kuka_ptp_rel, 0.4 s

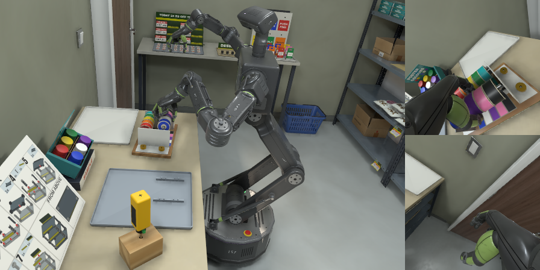R joints 109 73 -79 114 84 -86 40, 448 -328 1123, -1 1 -100, 100 0 -1, 64, tips 15 7 125, 23 86 126, 7 86 125, -10 41 65, -22 39 59. L joints 54 62 -45 135 50 -96 59, 417 249 971, 1 6 -100, -100 -4 -1, 50, tips 15 -14 124, 24 -79 125, 7 -79 125, -10 -43 56, -22 -42 51. Torso joints 395. Base. Camera 225 1537 1652, 1 -87 -50, -99 -7 9

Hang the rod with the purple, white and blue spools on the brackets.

R: GRIP(64.2)
L: PTP_REL {A1 -2.12, A2 1.07, A3 0.39, A4 -0.18, A5 -0.07, A6 2.95, A7 0.58}
L: GRIP(35.1)
